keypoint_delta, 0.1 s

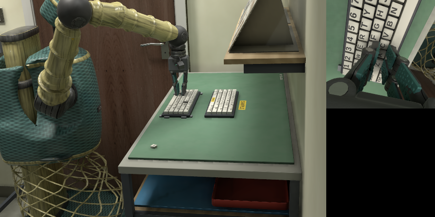R 34 552 1812, 0 100 0, -98 0 21, 16. Base. Camera 600, -2 33 94, 100 7 0

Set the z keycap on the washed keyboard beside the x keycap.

R500500500510500497490500501 B500500500
